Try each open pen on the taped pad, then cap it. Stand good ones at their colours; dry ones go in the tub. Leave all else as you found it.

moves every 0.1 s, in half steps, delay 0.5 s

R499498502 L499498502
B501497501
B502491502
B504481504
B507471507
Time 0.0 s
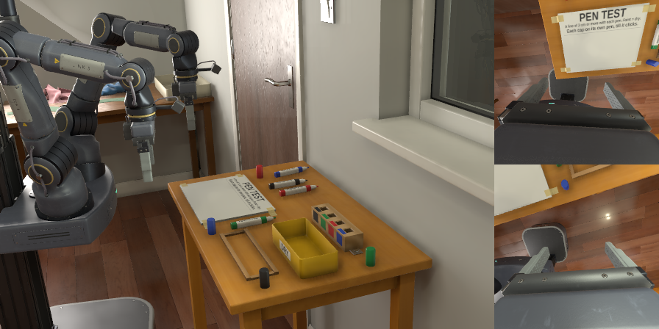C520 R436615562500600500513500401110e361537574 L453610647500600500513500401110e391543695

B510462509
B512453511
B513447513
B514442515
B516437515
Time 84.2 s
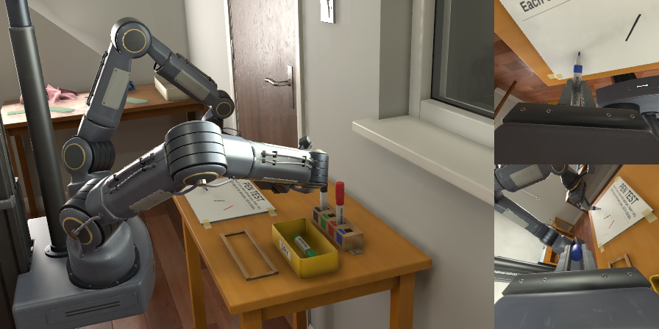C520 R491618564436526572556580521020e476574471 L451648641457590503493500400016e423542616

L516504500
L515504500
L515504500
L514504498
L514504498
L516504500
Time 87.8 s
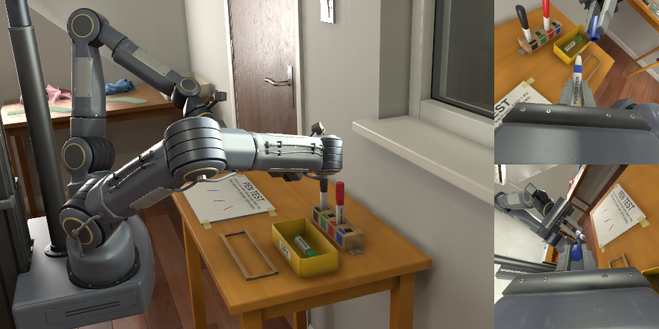C520 R497610560436526572556580521020e475573472 L481619577545567441438476425016e393535630

hold
hold
R493498504 L501496498
R488500507 L507494494
R486502508 L508494492
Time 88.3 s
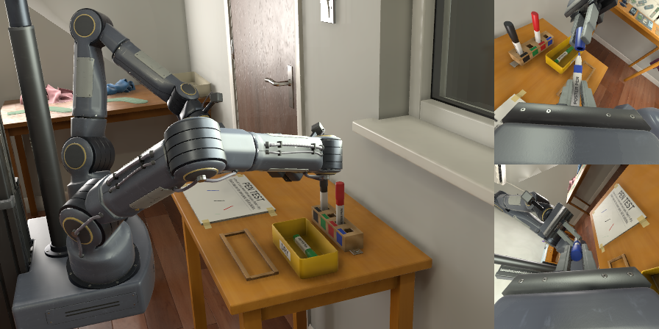C520 R497610560436526572556580521020e475573472 L482618571548560436434477428016e395536630

R488504507 L508494492
R486504508 L508494492
R486502510 L509494494
R486502510 L511494495
R486502510 L511494493
R482504511 L512492491
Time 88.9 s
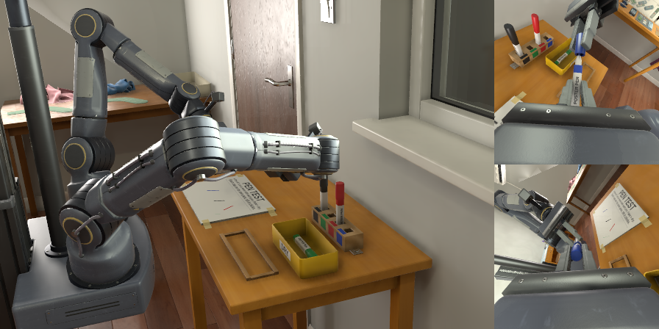C520 R496610561436526572556580521020e475572472 L484617570548560436434477428016e396536630

R477504514 L515490488
R477504514
L514488490
R482500511 L509490494
R487498506 L503494497
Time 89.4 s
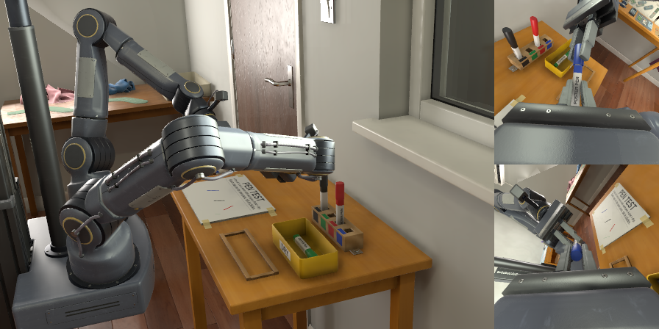C520 R494611563437526573556580520020e475572472 L485616568547561436434477429016e398536628

R492496502 L498498501
R498496499 L495500505
R499496498 L495502505
R501496498 L495502505
hold
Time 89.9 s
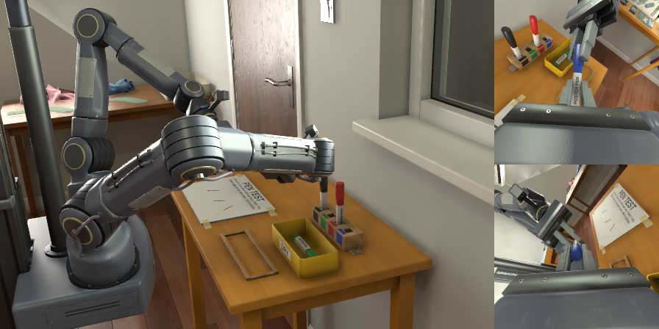C520 R494611562437526573556580520020e474572472 L486616568547562437434477429016e398536628

hold
L498498501500500500500
hold
hold
hold
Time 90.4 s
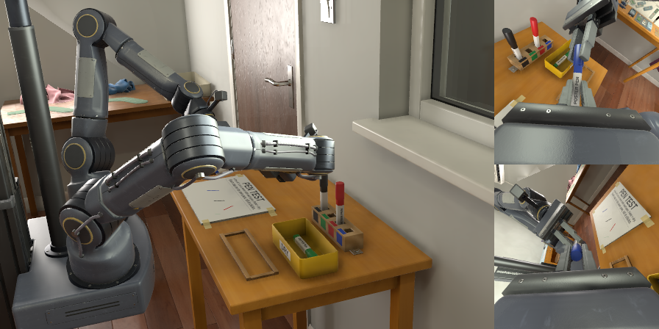C520 R494611563436526572556580521020e475572472 L485616568548560436434477429016e397536629

L498498501
hold
hold
hold
L498498501
hold
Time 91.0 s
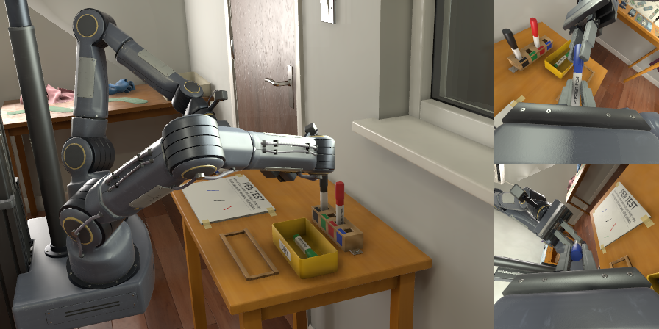C520 R494611562436526572556580521020e475572472 L485616568548560436434477429016e397536629

hold
hold
hold
L498498501500500500524
hold
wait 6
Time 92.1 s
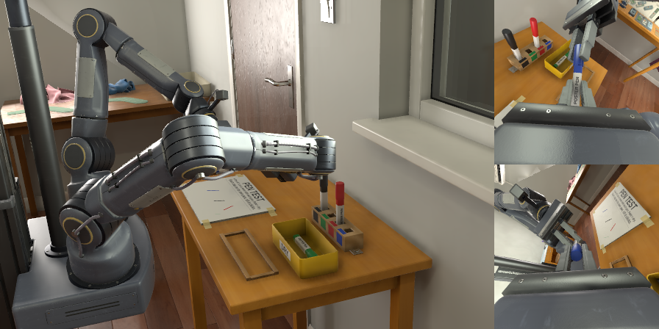C520 R495611562436526572556580521020e475572472 L486616568548561436434477429016e398536628

L490494511
L475480530500498500500
R506498498497500497500 L464472549501494502540
R528496495490502492500 L461472564504486507500
R547496491483506484500 L466482573509478512500
R557496489477508477500 L468494583512472515500
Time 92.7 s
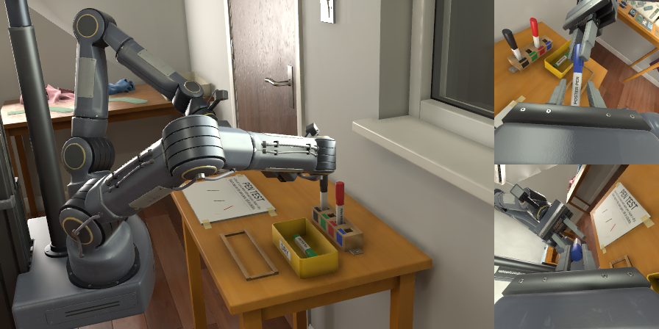C520 R495611562436526572556580521020e475572472 L486616568548560436434477429040e398536629

R561496488472510474500 L471504586513470517500
R561500488470510475500 L474512588511468518500
R561500488472510472500 L477518585511468518500
R562500485472510472500 L477522585513468517500
R562500485472510472500 L477526585513468517500
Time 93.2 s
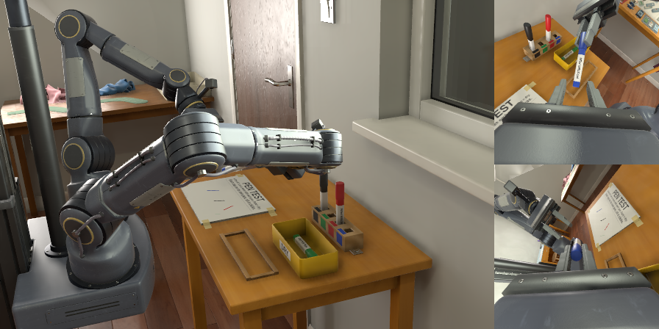C520 R500610561439534571560578515020e475571474 L478611581551565443442476422040e382536634

R562502485472510472500 L478528587513468517500
R564502485470510473500 L480530586513468517500
R564504483470510473500 L481530584513468517500
R562506483472510474500 L483528575510470516500
R562508483472510474500 L484524562509476512500
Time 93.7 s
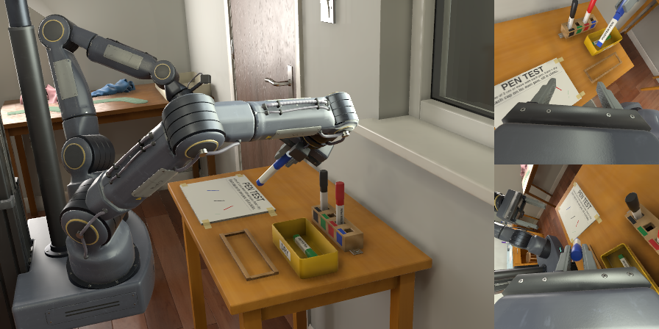C520 R515610558454561565576564493020e475565481 L473613601553576463467478408080e370539638

R564510483472510472500 L487516545506484509500
R564516483471510470500 L494508522503492505500
R557524482472510474500
R547534483473510476500
R534540489478508479500
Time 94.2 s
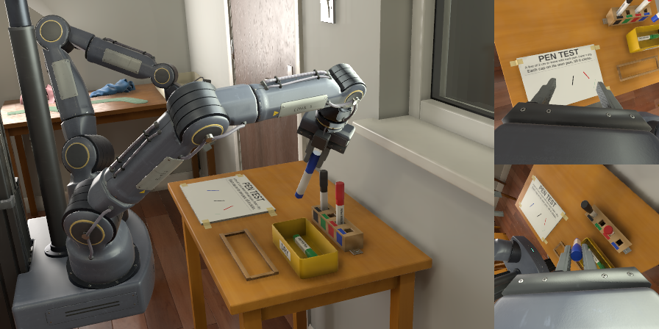C520 R534612553479586546588537470020e476562490 L467622625547588488500486401080e368539637

R517542493488504487500
R503532497
R498516499
R498504499500500500500
hold
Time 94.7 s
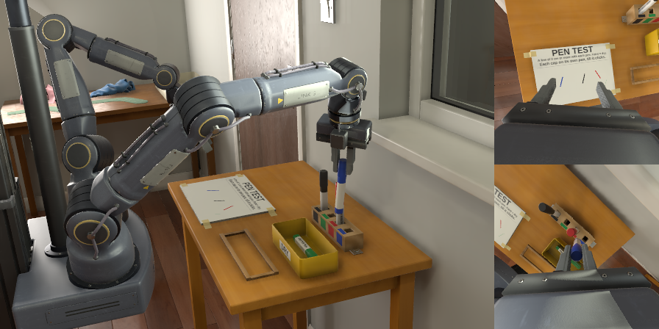C520 R549616549501597526590510457020e478561499 L466624632544590494508490401080e369539637

R498498501
hold
R496500501
R496504499
R495508497502500499500
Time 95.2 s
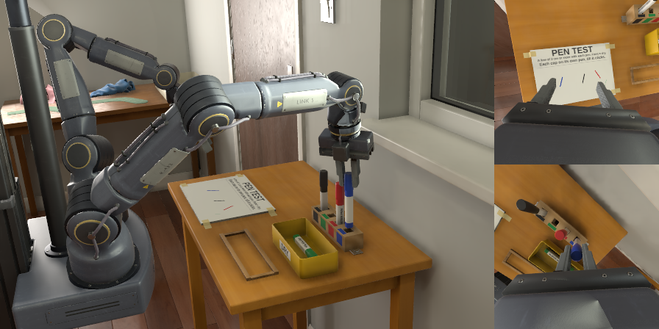C520 R552624548510598518589500454020e478561499 L466624631544590494508490401080e369539637

R498508499
R498508499
R498510501
R498512501
R498510501
R498510499
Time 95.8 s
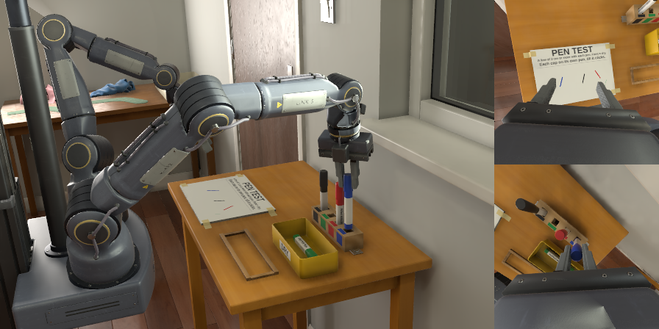C520 R552625548510598518589500454020e478561499 L466624631544590494508490401080e369539637

R498510499
R498510499
R498510501
R498510501
R498510499
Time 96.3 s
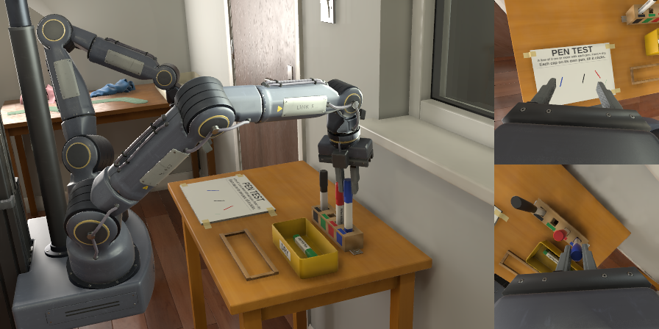C520 R552628548510598519589500454020e478562498 L466624631544590494508490401080e369539637

R498508499
R499508498
R498508499
hold
hold
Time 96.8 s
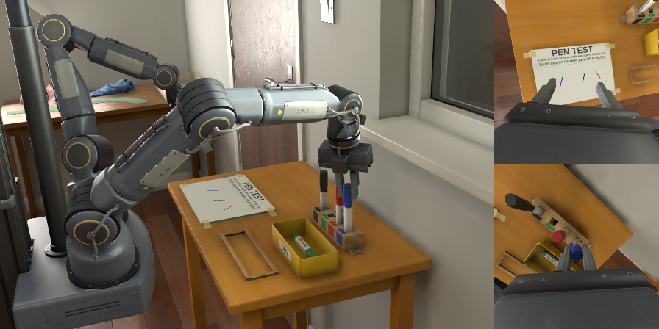C520 R552631548510598519589500454020e479563498 L466624631544590494508490401080e369539637

hold
R498498501
R498498501500500500510
R498498501500500500509
hold
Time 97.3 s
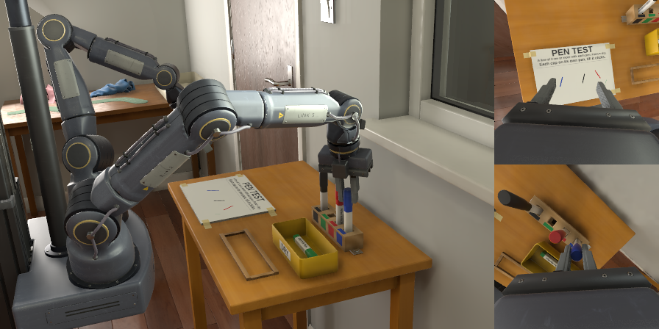C520 R552634548510598519589500454020e479563498 L466624631544590494508490401080e369539637

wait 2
R498474499
R498442499500500500540
R477424492500500500540
R448424485500500500540
R421444476500500500540e435450457
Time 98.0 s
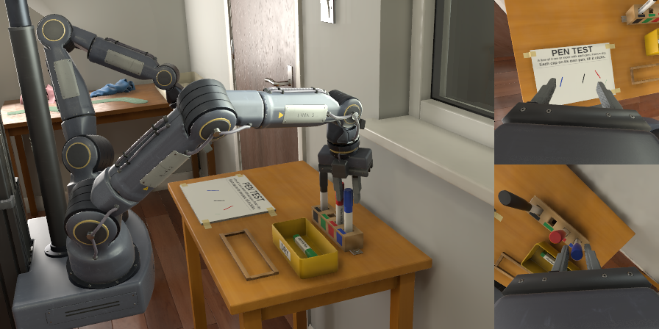C520 R552634548510598519589500454029e479563498 L466624631544590494508490401080e369539637

R405468470500500500531
R409486469
R430494477
R461500488
R484500496
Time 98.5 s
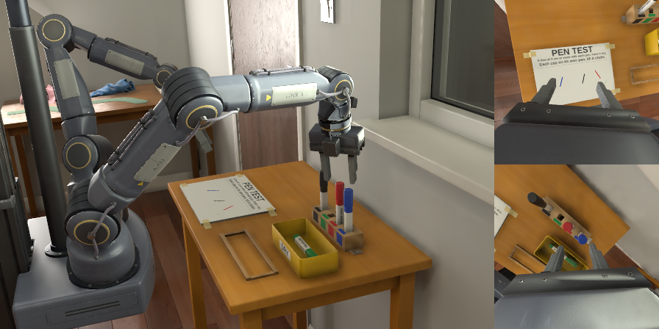C520 R545619546510598519589500454056e473557496 L466624631544590494508490401080e369539637

hold
hold
hold
hold
hold
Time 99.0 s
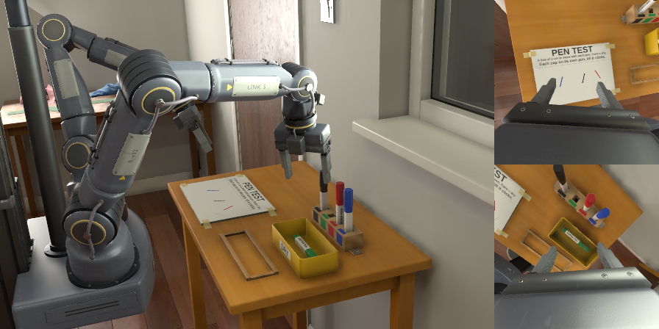C520 R528616540510598519589500454080e457547487 L466624631544590494508490401080e369539637

hold
R499498498
hold
hold
R498498499
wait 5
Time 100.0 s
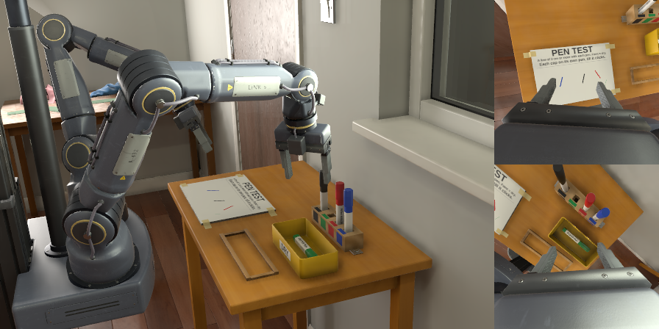C520 R528616540510598519589500454080e457547487 L466624631544590494508490401080e369539637

hold
hold
hold
hold
hold
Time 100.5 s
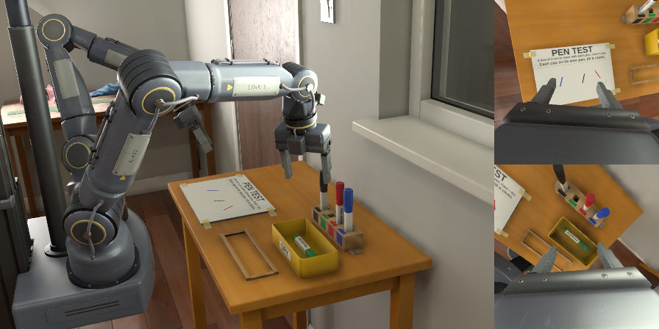C520 R528616540510598519589500454080e457547487 L466624631544590494508490401080e369539637

done
